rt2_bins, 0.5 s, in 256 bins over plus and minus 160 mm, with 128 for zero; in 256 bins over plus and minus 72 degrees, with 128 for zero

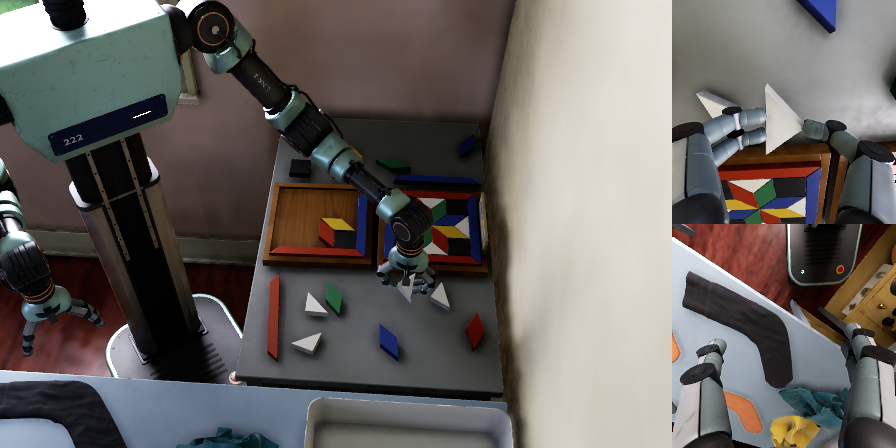R 262 -244 170, 0 0 -100, 0 100 0, 126, tips 0 -75 146, 12 74 147, -12 74 147. L 476 480 52, 0 0 -100, -68 -73 0, 34, tips 0 27 129, 12 -24 130, -12 -25 130. Base. Camera 1224 -160 1402, -56 34 -75, 53 85 -1

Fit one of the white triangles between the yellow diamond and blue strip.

0 128 128 128 128 128 128 0 128 128 128 128 128 128 128 128 128 41 133 133 129 128 134 215 128 128 128 128 128 128 128 128 128 128 128 128
